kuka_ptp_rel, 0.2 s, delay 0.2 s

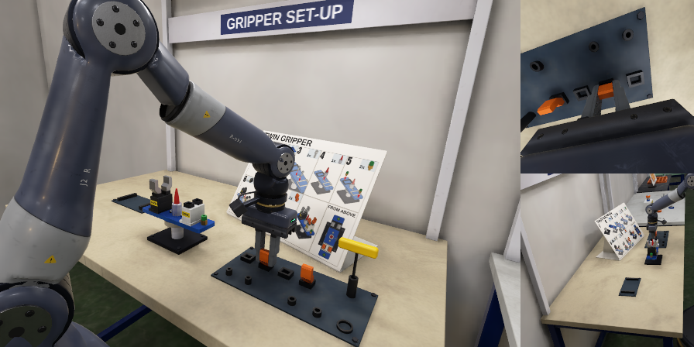R joints 20 26 92 0 62 160, 449 -142 30, -1 1 -100, 1 100 1, 22. Torso joints 406. Base. Camera -42 -423 373, 82 51 -26, 54 -84 5

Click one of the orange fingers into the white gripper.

PTP_REL {A1 -0.16, A2 -0.84, A3 -0.69, A4 -0.03, A5 1.56, A6 -0.82}
GRIP(0.0)
